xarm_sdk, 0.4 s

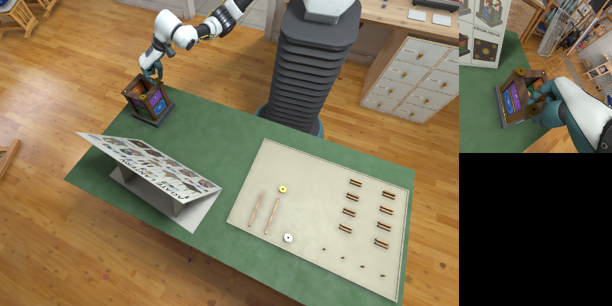R 503 -561 174, -2 -1 -100, 61 -79 0, 3, tips 3 34 125, 27 59 126, 7 45 69, -10 42 62, -21 40 56. Base. Camera 1047 -35 823, -43 -19 -88, -33 94 -4
arm.set_servo_cartesian([503.1, -561.0, 173.6, -179.8, 1.0, 37.4])
arm.set_gripper_position(25)
arm.move_thumb(3.2, 34.3, 124.8)
arm.move_index(27.0, 59.2, 125.8)
arm.move_middle(6.8, 45.2, 69.3)
arm.move_ring(-10.0, 41.8, 61.8)
arm.move_little(-21.2, 40.4, 56.3)
base.move(0.0, 0.0, 0.0)

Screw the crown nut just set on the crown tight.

arm.set_servo_cartesian([502.7, -561.2, 173.2, -179.7, 1.0, 37.4])
arm.set_gripper_position(0)
arm.move_thumb(18.4, 43.5, 121.8)
arm.move_index(19.3, 50.7, 121.8)
arm.move_middle(6.8, 45.1, 68.5)
arm.move_ring(-10.1, 41.8, 61.7)
arm.move_little(-20.8, 40.5, 56.5)
